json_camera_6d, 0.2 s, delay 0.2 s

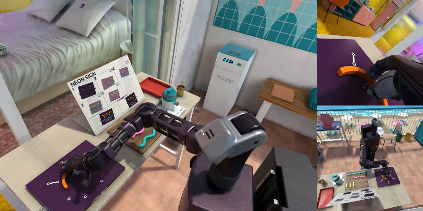R -352 282 826, -28 68 68, -92 -40 2, 18, tips 14 39 102, 19 69 105, 3 70 105, -7 27 56, -16 28 53. Base. Camera 812, 8 -77 -64
{"arm": {"position": [-0.352, 0.282, 0.826], "rotation": [-0.286, 0.612, -0.737, -0.915, -0.402, 0.022], "gripper": 0.018, "thumb": [0.014, 0.039, 0.102], "index": [0.019, 0.069, 0.105], "middle": [0.003, 0.070, 0.105], "ring": [-0.007, 0.027, 0.056], "little": [-0.016, 0.028, 0.053]}, "base": [0.000, 0.000, 0.000]}

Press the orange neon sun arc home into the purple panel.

{"arm": {"position": [-0.334, 0.232, 0.820], "rotation": [-0.209, 0.639, -0.740, -0.951, -0.308, 0.003], "gripper": 0.018, "thumb": [0.013, 0.039, 0.102], "index": [0.017, 0.071, 0.105], "middle": [0.004, 0.069, 0.107], "ring": [-0.008, 0.027, 0.057], "little": [-0.016, 0.028, 0.052]}, "base": [0.000, 0.000, 0.000]}
